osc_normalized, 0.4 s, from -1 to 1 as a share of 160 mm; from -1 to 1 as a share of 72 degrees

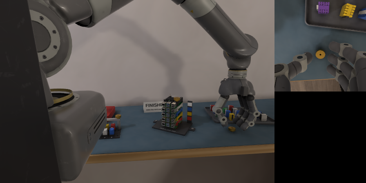R 386 -538 42, 0 0 -100, -5 -100 0, 34, tips 0 -30 176, 30 27 178, 0 27 178, -30 27 178. Base. Camera -194 -197 310, 97 5 -23, 5 -100 -4

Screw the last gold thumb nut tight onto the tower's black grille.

[-0.008, -0.001, -0.108, 0.000, 0.000, 0.000, 0.78, 0.000, 0.033, 0.000, 0.000, -0.030, 0.001, 0.000, -0.036, 0.000, 0.000, -0.029, 0.001, 0.000, 0.000, 0.000]
